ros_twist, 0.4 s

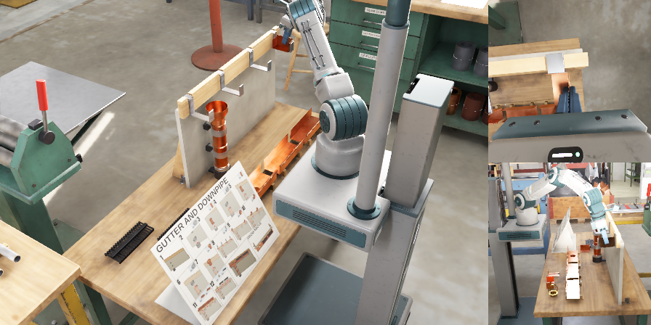R 533 -546 352, 28 0 -96, -1 -100 0, 1. Base. Camera -311 1072 1211, 43 -64 -64, -85 -53 -4

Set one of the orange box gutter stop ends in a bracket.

twist: {linear: {x: 0.000, y: 0.000, z: 0.005}, angular: {x: 0.00, y: 0.01, z: 0.00}}
gripper: {position: 0.015}
cmd_vel: {linear: {x: 0.000, y: 0.000}, angular: {z: 0.000}}
